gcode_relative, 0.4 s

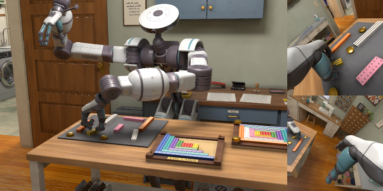R 632 -406 1258, 0 0 -100, 100 0 0, 119, tips 21 -14 152, 30 130 154, 6 130 155. L 854 -6 880, 0 -3 -100, 8 100 -3, 12, tips 24 -35 133, 26 -81 136, 9 -54 93. Base. Camera 2043 883 1383, -86 -45 -23, -46 89 -1

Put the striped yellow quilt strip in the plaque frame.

T2 G91 G1 X0.0 Y-0.3 Z-2.8 A-0.1 B-0.4 C0.0 S3.8
T2 M100 (thumb) 0.7 -3.1 -0.9
T2 M100 (index) 0.9 5.9 -0.9
